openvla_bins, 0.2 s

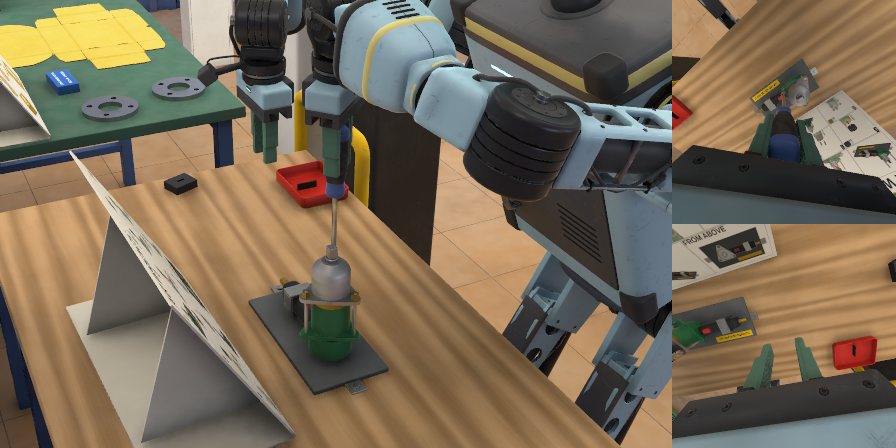R -113 -117 1431, -2 86 51, -45 -46 76, 31. L 1 -84 1206, -2 85 52, -37 48 -80, 29. Base. Camera 849, 2 -86 -51

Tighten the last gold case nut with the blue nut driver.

128 128 128 128 128 128 72 128 120 123 127 122 125 0 128 128 128
